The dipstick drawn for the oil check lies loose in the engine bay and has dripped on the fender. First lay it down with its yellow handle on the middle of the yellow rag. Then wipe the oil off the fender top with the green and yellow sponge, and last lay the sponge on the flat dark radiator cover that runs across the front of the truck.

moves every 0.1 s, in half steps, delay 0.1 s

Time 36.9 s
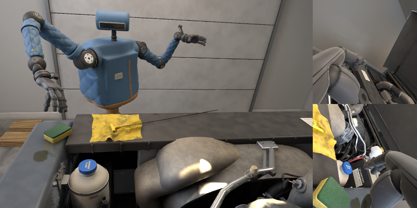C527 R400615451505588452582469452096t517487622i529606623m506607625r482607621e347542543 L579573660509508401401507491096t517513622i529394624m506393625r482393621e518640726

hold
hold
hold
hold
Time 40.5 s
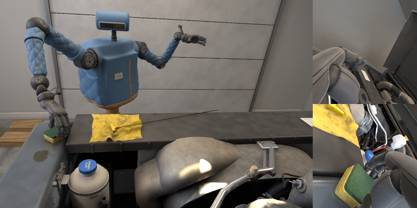C527 R404638445497595470585486449079t517499624i528595624m506595625r483596621e360546524 L579573660509508401401507491096t517513622i529394624m506393625r482393621e518640726

Rt500504500i499492501m500494500r501494500
Rt500510500i499487501m500489500r501489500
Rt500511500i499487500m500488500r501488500
Rt500510500i499491500m500489500r501489500
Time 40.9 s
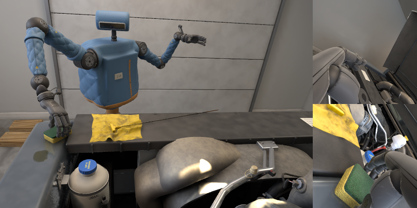C527 R404638445498595470585486449065t517505624i527586625m506588625r484588621e360546524 L579573660509508401401507491096t517513622i529394624m506393625r482393621e518640726

Rt500503500i500496500m500495500r500495500
Rt500503500i500497500m500496500r500496500
Rt500503500
hold
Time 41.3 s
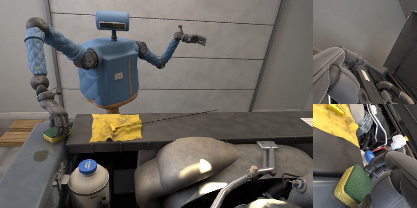C527 R404638445498595470585486449058t517507624i527582625m506582625r484582621e360546524 L579573660509508401401507491096t517513622i529394624m506393625r482393621e518640726

Rt500504500i500498500
Rt500504500
hold
Rt500505500
